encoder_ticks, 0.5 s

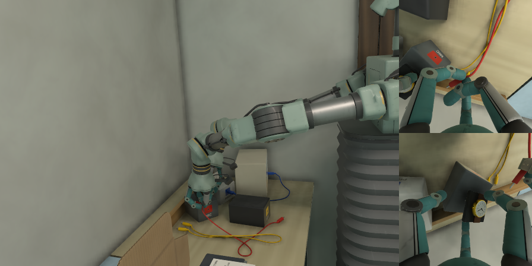R joints 65 8 -65 52 83 -78 15, 686 -19 104, 29 29 -91, 65 64 41, 81, tips 0 -49 147, 41 24 146, -42 25 146. L joints 83 14 -112 48 124 -69 0, 659 125 88, 9 -13 -99, -62 77 -16, 15, tips 0 -28 99, 9 -3 131, -9 -2 131. Torso joints 432. Base. Camera 338 1173 625, 28 -93 -24, -96 -26 -8
2792,2139,1309,2641,2989,1157,2223,81,0,-49,147,41,24,146,-42,25,146,2995,2205,776,2600,3455,1258,2049,15,0,-28,99,9,-3,131,-9,-2,131,432,0,0,2048

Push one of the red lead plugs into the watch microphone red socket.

2786,2134,1309,2626,2982,1173,2208,81,0,-48,146,41,25,146,-42,24,146,2981,2196,781,2570,3452,1262,2032,1,0,-28,99,3,-2,127,-2,-2,128,432,0,0,2048
